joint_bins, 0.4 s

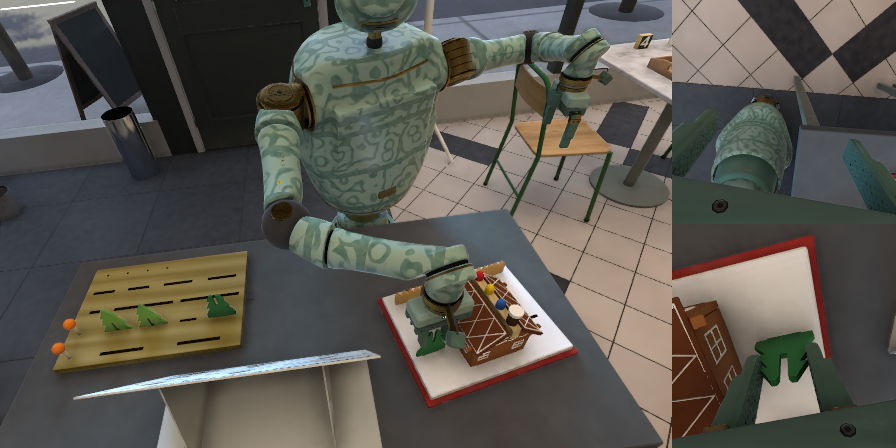R joints 85 26 -81 73 111 -107 90, 578 -158 67, 0 0 -100, -16 -99 0, 39. L joints 137 103 -112 132 147 -137 144, 297 433 200, 0 0 -100, 88 -48 0, 110. Torso joints 296. Base. Camera 869 -467 763, -67 28 -69, 45 89 -7

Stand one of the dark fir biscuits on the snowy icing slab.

128 127 128 127 129 128 128 113 128 128 128 128 128 128 128 255 128 128 128 128
